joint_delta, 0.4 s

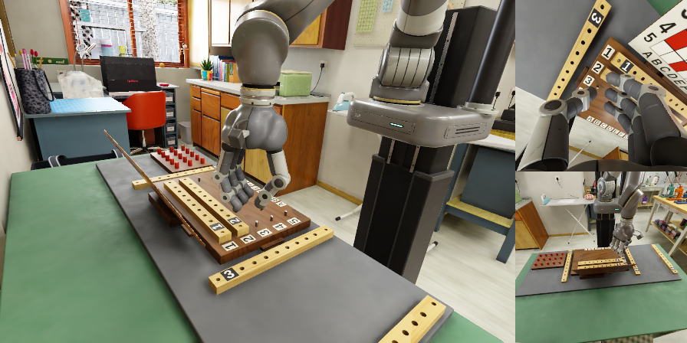R joints -42 40 -39 108 22 52 20, 576 101 113, 0 0 -100, 64 -77 0, 13, tips 0 -20 176, 30 17 178, 0 17 178, -30 17 178. Torso joints 845. Camera 817 528 362, -47 -80 -37, -87 49 6

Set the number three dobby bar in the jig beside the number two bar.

R415520446506544522668501t500500500i500501500m500501500r500500501 T499
